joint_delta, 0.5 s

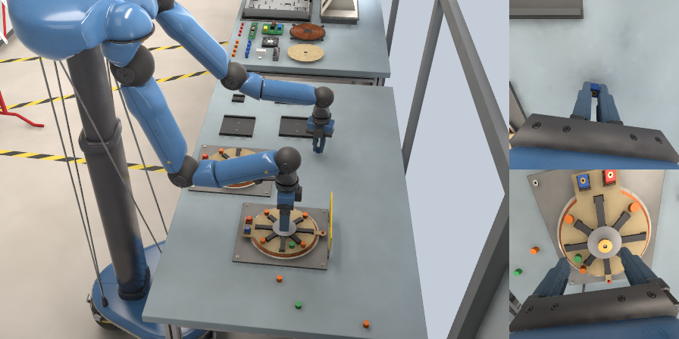R joints 9 11 101 0 -112 -4, 490 -282 971, 0 0 -100, 8 100 0, 86. L joints -7 35 50 0 -86 -100, 632 152 897, 0 0 -100, 96 -29 0, 15. Torso joints 792. Base. Camera 411 -1471 2174, -1 76 -65, 100 1 0

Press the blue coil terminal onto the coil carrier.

L458324858500315565485 B500500500
